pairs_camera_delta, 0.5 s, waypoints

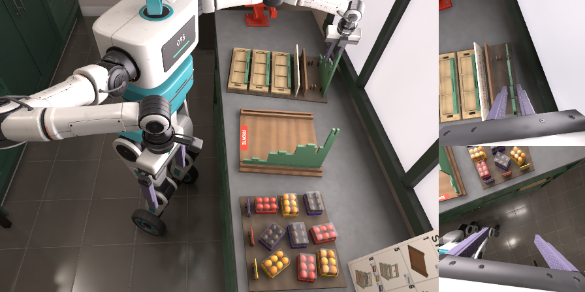R -137 95 833, -4 61 79, -43 71 -57, 128. L 488 -385 1385, -1 40 91, 99 12 -5, 26. Base. Camera 1816, 4 -61 -79

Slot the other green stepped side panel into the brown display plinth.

R: position x=+0 y=+0 z=+0 | L: position x=-1 y=+22 z=+28 rotation rx=-0.1 ry=+0.1 rz=-0.1 | base forward=+0 left=+0 turn_left=+0.0
